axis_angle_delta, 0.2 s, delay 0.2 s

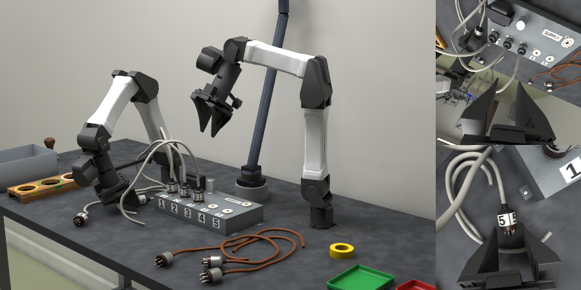R 288 -217 20, -36 5 -93, 40 91 -10, 48. L 187 -1 248, 51 -19 -84, -1 97 -22, 39. Camera 1538 1267 692, -71 -65 -25, -67 74 -2

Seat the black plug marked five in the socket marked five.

right position: -0.4 0.1 -0.4; rotation: 0.29 -0.96 -0.03 1.7
left rotation: 0.54 -0.05 0.84 0.2
